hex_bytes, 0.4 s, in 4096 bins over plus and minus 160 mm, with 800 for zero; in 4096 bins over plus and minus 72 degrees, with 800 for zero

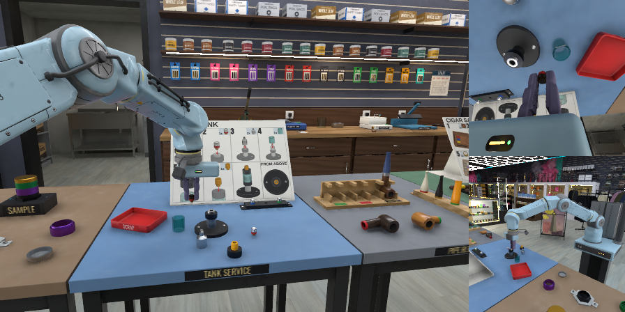R -118 253 704, -1 100 1, -99 -1 -14, 13. Camera 348, 0 20 98, 100 -1 0

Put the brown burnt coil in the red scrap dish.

648D168897FB80B7F2DED
